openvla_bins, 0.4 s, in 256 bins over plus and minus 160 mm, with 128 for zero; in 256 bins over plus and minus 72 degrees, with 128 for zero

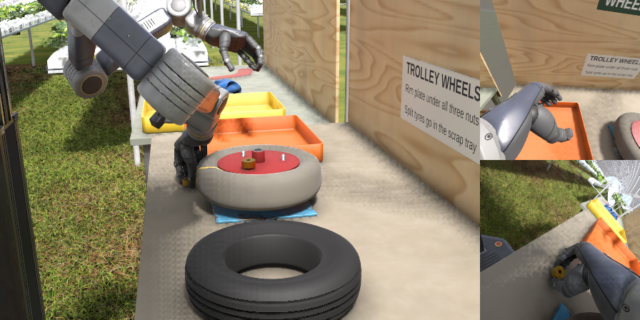R -117 46 1385, 3 96 29, -40 -25 88, 23, tips 14 28 124, 24 66 125, 6 67 125, -10 43 56, -22 42 50. L 13 -246 1558, 32 87 -38, -92 20 -34, 63, tips 15 -8 124, 21 -86 125, 4 -86 125, -12 -87 122, -28 -89 109. Base. Camera 457, -3 -96 -29

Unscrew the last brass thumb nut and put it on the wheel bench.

126 88 116 129 155 136 123 128 119 128 128 136 128 128 136 128 128 126 132 129 126 131 128 128 128 128 128 128 170 128 128 128 128 128 128 128 128 128 128 128 128 128 128 128 128 128 128
